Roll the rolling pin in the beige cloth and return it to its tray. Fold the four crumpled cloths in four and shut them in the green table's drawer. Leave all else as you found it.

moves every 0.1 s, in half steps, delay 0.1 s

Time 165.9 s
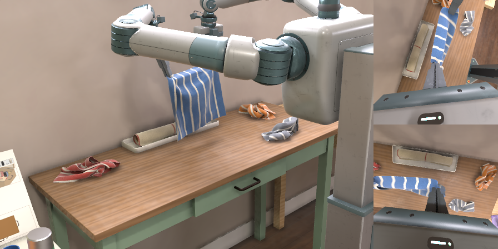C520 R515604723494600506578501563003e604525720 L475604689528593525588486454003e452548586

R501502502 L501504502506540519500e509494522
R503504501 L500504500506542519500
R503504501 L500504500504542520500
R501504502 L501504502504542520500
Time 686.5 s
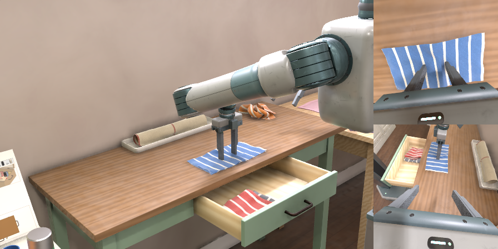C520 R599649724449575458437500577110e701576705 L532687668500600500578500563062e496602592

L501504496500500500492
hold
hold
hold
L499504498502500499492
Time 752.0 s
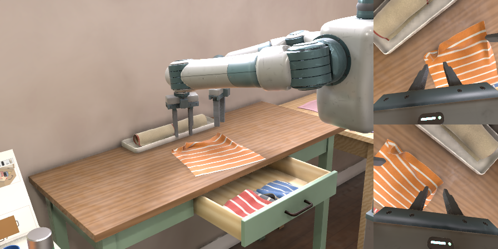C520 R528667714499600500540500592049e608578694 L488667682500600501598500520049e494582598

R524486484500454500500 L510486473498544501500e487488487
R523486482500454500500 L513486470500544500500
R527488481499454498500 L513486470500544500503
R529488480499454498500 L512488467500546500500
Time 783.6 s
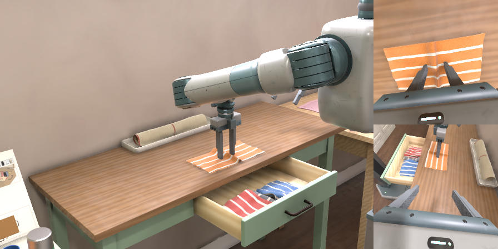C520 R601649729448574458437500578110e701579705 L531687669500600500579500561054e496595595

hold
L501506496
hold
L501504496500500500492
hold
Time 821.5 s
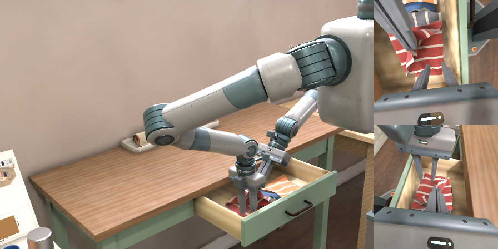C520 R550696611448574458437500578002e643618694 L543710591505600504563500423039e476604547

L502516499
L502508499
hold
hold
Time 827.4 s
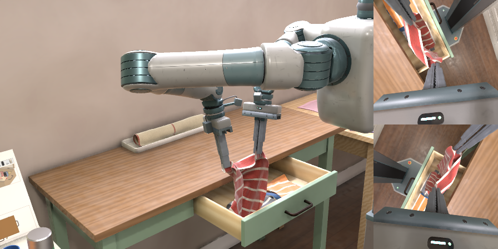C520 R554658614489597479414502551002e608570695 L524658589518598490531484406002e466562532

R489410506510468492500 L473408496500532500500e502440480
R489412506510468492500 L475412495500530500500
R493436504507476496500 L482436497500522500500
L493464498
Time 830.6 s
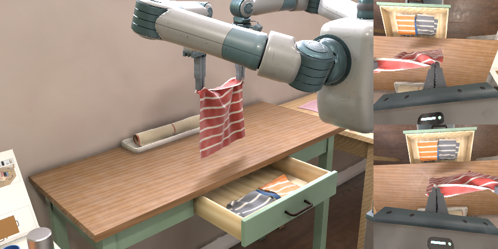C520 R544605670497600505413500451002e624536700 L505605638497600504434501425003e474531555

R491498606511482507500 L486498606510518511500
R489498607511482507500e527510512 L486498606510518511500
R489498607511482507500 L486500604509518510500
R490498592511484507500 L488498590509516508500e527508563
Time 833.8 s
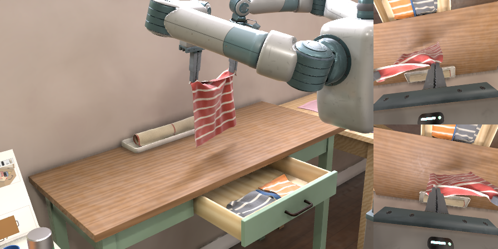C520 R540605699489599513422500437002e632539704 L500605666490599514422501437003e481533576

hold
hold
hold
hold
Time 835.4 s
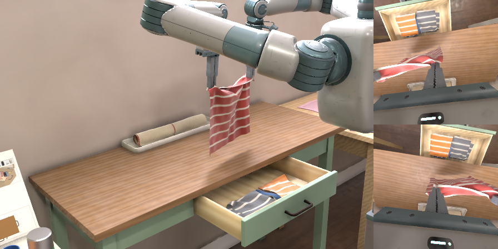C520 R557607678494600507422500437002e639537706 L517607645494600507422500437003e478530568

R582522397489500491500 L573522409489500493500e494506487
R584526397489500491500e512508504 L572526411489500493500e494506489
R581530400491500492500 L569528414489500493500e493508492
R572534411491498492500 L558534426489500491500e493516498
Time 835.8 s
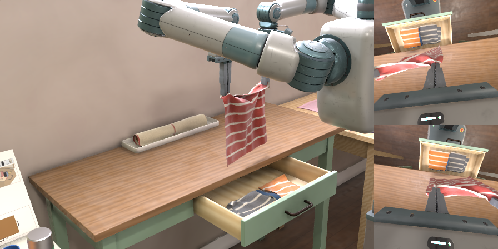C520 R570611662498600502422500437002e642539707 L528611632498600502422500437003e477531565

R557538429491500492500 L548540440489500491500
R534546455491500492500 L528548463
R513554483 L511552488494500496500
R494556508 L491554511
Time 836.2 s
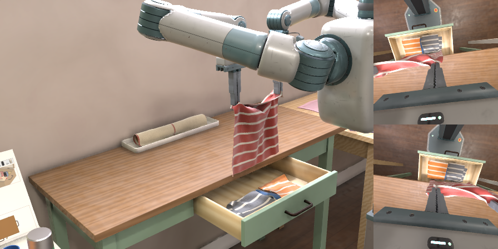C520 R579617652502600497422500437002e642541708 L535617623502600497422500437003e476534565

R479552526 L480550528500500500500
R466540543501498504500 L469542540503500503500
R457532554504498505500 L462532546506500504500
R451524562506500504500 L457524554506500504500e503518516
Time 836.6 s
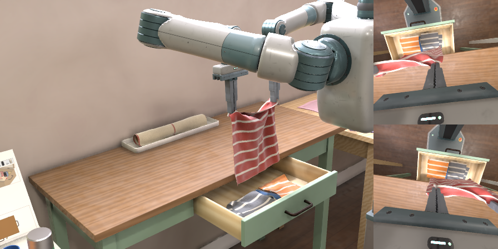C520 R575626656503600496422500437002e641547708 L532626627502600496423499437003e475540567

R448522566506500504500 L454520557506500504500e502516514
R446522566506500504500 L454522559506500504500e503516516
R448526566 L455526557e504522520
R451534562 L457534554e506526523
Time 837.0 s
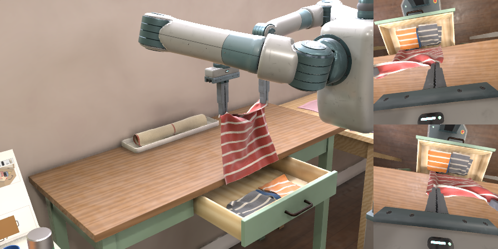C520 R567630667501600499422500437002e640551709 L524629636500600499423500437003e476542570

R454540559 L458540552503502501500
R457548556 L459548549
R457552554e475532495 L461552549
R459558554 L461558549
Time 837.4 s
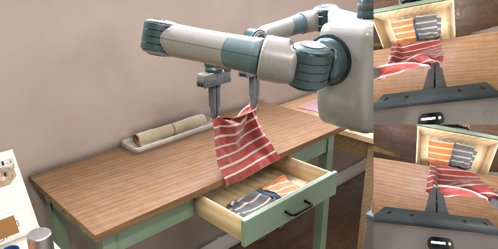C520 R559637677500600499422500437002e637555708 L518636645500600499422500437003e477547573

R457558554 L461560549
R459562554503500501500 L462562546
R458562552 L462562546
R460562551 L461560549
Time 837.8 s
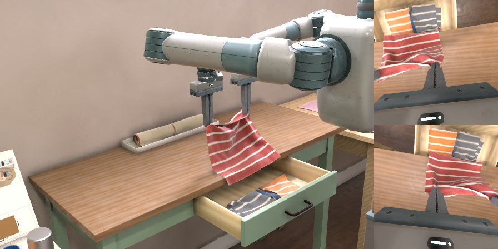C520 R552646685500600499422500437002e633561707 L511646653500600499422500437003e478554578

R460560551 L461560549
R460560551 L460560551e523544539
R460562551e460542481 L462562550
R460564551e455540479 L460564551
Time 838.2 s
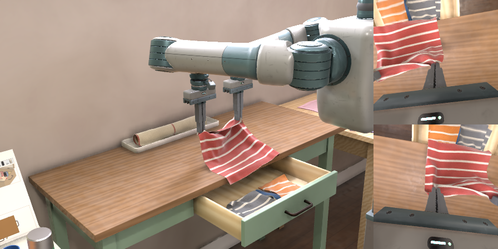C520 R545657694500600500422500437002e628568705 L504656661500600499422500437003e480561583

R460562551 L460562551
R459562549 L459564549
R461558549 L459560549
R461556549 L461556549
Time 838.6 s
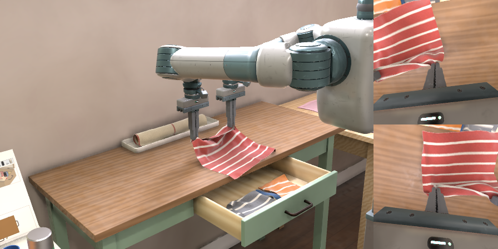C520 R538667702500600499422500437002e621574702 L498667670500600499422500437003e485569589

R462552550 L461552549
R462548550 L461546549
R461544549 L461544549
R461542547 L461540549
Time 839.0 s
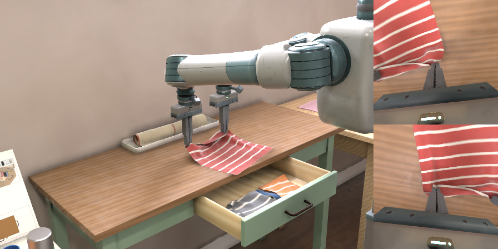C520 R531676710500600499422500437002e613581697 L491676678500600500422500437003e491578596

R462538546 L463538548
R469530540 L469530540
R476522531 L476522529
hold
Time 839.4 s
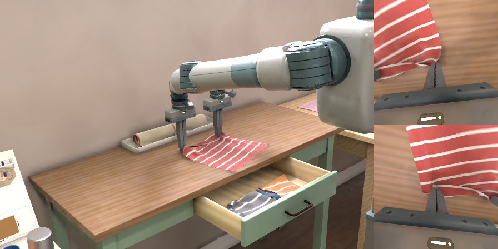C520 R525682718500600499422500437002e602588688 L485682685501600500422500437003e502586605

L496504506
hold
hold
hold
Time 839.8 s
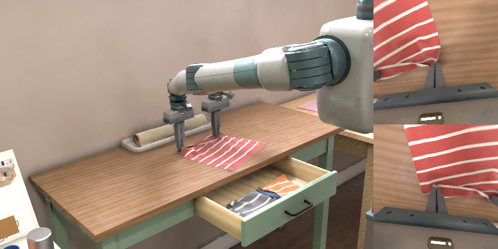C520 R524683720500600500422500437002e597590683 L483684687500600500422500437003e507588609

hold
hold
L504494494
R507496496 L506494492
hold
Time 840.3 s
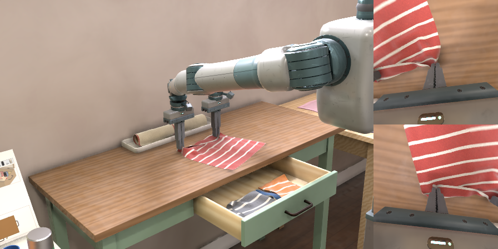C520 R524684720500600500422500437002e597590683 L483683687500600500422500437003e507588609

hold
hold
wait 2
R503496495500500500511 L503496495500500500510
R503494495500500500524 L501496496500500500524
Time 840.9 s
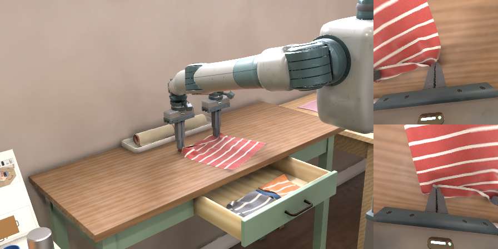C520 R524684720500600500422500437002e598590684 L484683687500600500422500437003e506588608

hold
R503494497500500500513 L503494495500498500512
R503492497
R505490496500500500503 L504490492500500500504
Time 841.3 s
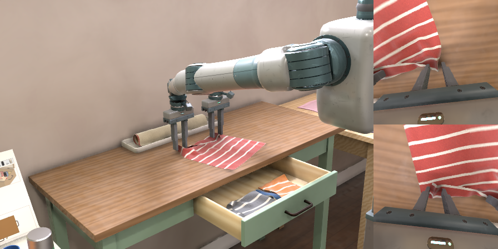C520 R524683720500600500422500437039e598590683 L483683687500600500422500437038e506588609

R504480494 L502482493
R506470494 L503470491e494480500
R506454492 L506456492
R508444491500500500504 L508444491500498500504
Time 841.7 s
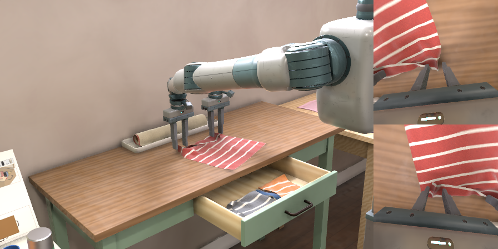C520 R524681719500600500422500437042e598589685 L483681687500600500422500437042e505586608

R510446492500504500500e516466518 L508444491500494500500
R510454491500510500500 L507452489500488500500
R510464491500524500500 L507464489500478500500
R511472488500534500500 L508474487500466500500
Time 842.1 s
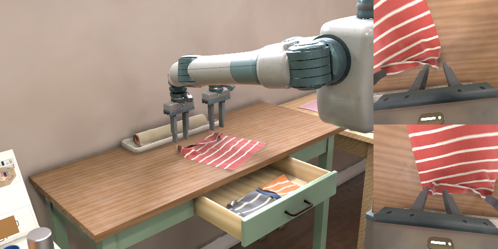C520 R525673719500600500421500438046e602583689 L484673686500600500424500435046e500580605

R513478487500542500500 L508478487500458500500
R515478489500544500500 L510478484500456500500
R515480487500546500500 L511480482500456500500
R517482486500544500503 L510482480500454500503
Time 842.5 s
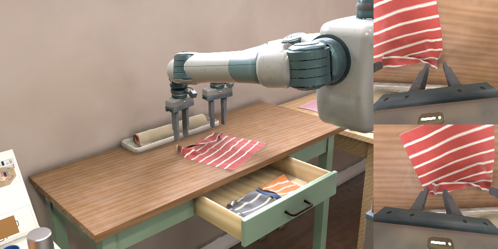C520 R526670717500600500410500456046e605580692 L485670684500600500439500421046e497577603

R518482484500546500500e514488512 L512482479500454500500e490484489
R520484483500544500500e516486511 L511482477500454500500
R522484482498546501500 L511484475500456500500
R524484484500546500500 L513486475500456500500
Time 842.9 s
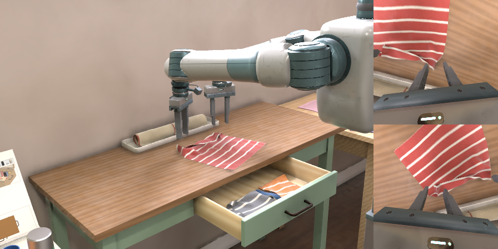C520 R528667715500600501402500480049e609577695 L486667681500600500461500408049e493573600

R525486481498546501500 L514486472500456500500
R525486481500544500500 L513486470500454500500
R527488481500544500500 L515486468500454500500
R529488478500544500503 L514488466500454500503
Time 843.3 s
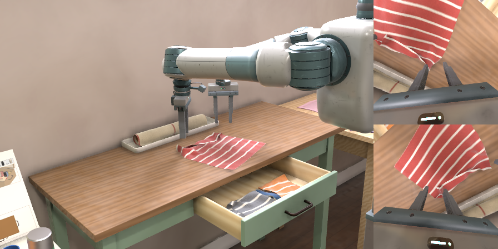C520 R532665713500600500400500505049e614575698 L488665678499600500485500401049e490571596

R530488477500546500500e521490512 L516490465499454498500e484486482
R530488475500546500500 L516490465499454498500
R532490477500546500500 L517490463500454500500
R534492474498544501500 L519490462500456500500
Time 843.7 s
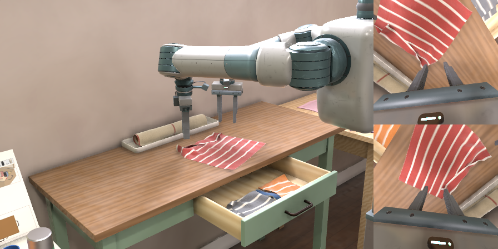C520 R536663710500600501405499530052e619573701 L490664672500600500511500401052e486568591

R537494473498544501500 L518492458500456500500
R537494473499546498500 L518492458500456500500
R539494470499546498500 L517494456500454500500
R539494470499546498500e522492510 L519496456499454498500
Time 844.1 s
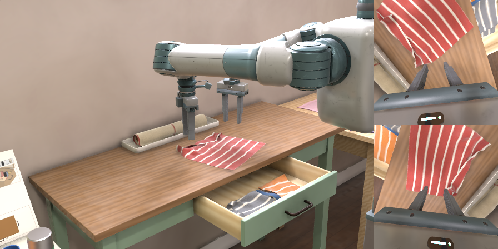C520 R542663706499600500415499553052e625572704 L493663666499600500535500406052e483565586

R541496470500544500500 L520496453499454498500
R539496472500542500500 L521496455499458498500e486488477
R529496478500530500500 L516496465500470500500
R517498488498518501500
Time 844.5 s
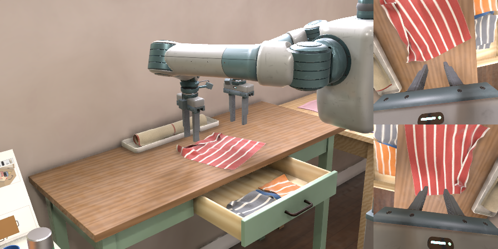C520 R548662701500600501431499573052e630571706 L496662660500600500557500418052e480564581

R508498493
hold
R501498497
hold
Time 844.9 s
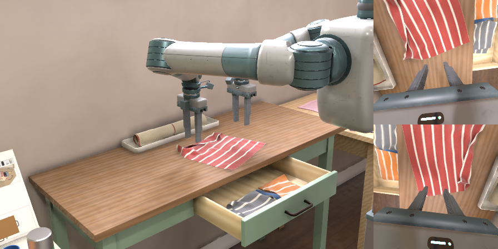C520 R550662700500600500437500578052e632570706 L497662657500600500563500422052e479562580

hold
hold
R500498500 L500500500
R498500501
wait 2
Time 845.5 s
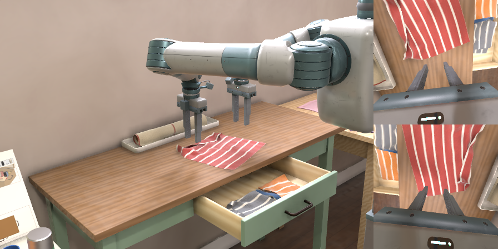C520 R550662700500600500437500578052e632571706 L497662657500600500563500422052e479562580

hold
hold
R496506514502494499500 L509506503500496500500
R488516533502488499500 L518516509500490500500
R479532557500480500500 L528532516500484500500
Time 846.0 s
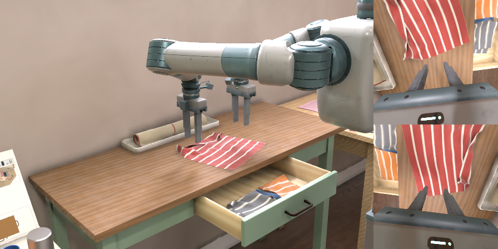C520 R549662701500600500437500577052e631571706 L497662658500600500563500423052e479563580

R471542573500474500500 L533542519500480500500
R472550576500470500500 L535552518500478500500
R475554565502470499500 L533554517500476500500
R484556547503470501500 L523554511500476500500
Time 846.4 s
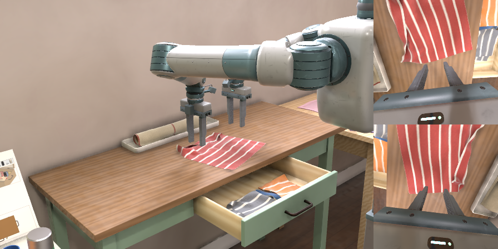C520 R545669711500600500427501569052e626576704 L502669661500600500571500429052e482567585

R490558528503474501500 L516556505500480500500
R497558516503482501500 L509556501500486500500e516538518
R499556504e475536481 L506558498e514538517
R500548500 L502548499
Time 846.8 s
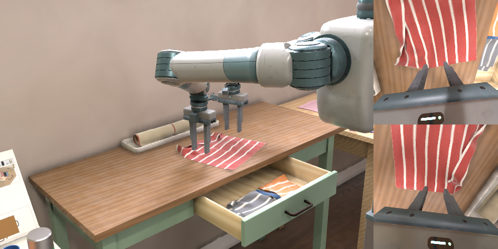C520 R542678717500600500418500557052e622583701 L505678662500600499578499438052e484573588

R502538499 L502538499
R501522497 L501524497
hold
hold
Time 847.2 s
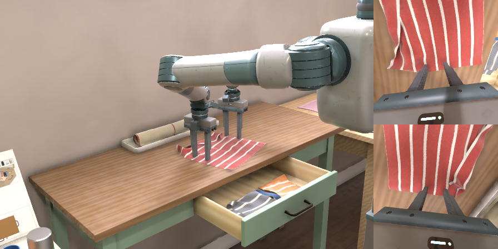C520 R542685718500600501417500556052e620586699 L505685662500600499579499439052e486577590

L501498497
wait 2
R501500497 L501500497
R501502497 L501502497
R501506497 L501506497
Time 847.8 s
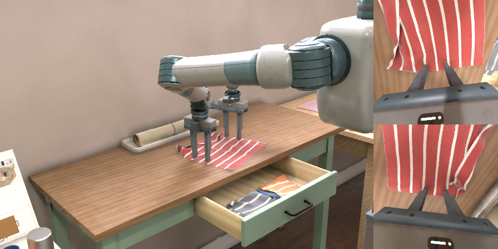C520 R542686718500600501417500556052e620586699 L505686662500600499579499439052e486578589

R501506497 L501506497
R502508499 L502508499
R502508499 L502508499
L501508497
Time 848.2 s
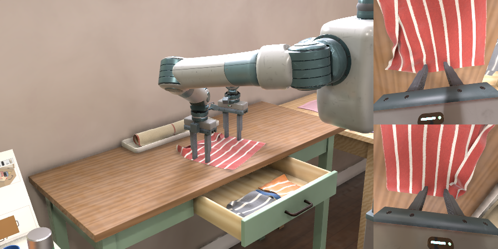C520 R542687718500600501417500556052e620587699 L505687662500600499579500439052e486579590

hold
R502506499500500500495 L501508497500500500495
L501506497
hold
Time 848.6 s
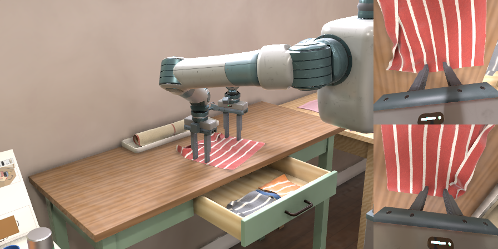C520 R542687718500600501417500556048e619588698 L505687662500600500579500439048e486579590

hold
R502504499
hold
L501504497
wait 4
L501506497
hold
hold
L501504497
hold
hold
L501506497
hold
hold
hold
L501504497
R502506499
L501506497
hold
R502504499
hold
L501504497
hold
L501506497
hold
hold
L501504497
R502506499
L501506497
hold
R502504499
hold
L501504497
hold
L501506497
hold
hold
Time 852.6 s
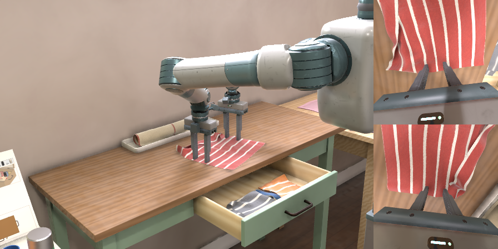C520 R542687718500600501417500556048e619588698 L505687662500600500579500439048e486579590

L501504497
R502506499
hold
L501506497
R502504499
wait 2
R502504499500500500492 L501506497500500500492
hold
L501504497
hold
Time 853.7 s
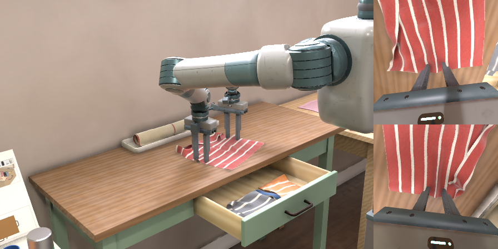C520 R542687718500600501417500556040e619588698 L505687662500600500579500439040e486579590

R504506499500500500494 L501504497500500500494
L501506497
R504504499
hold
R504504499500500500493 L501504497500500500493
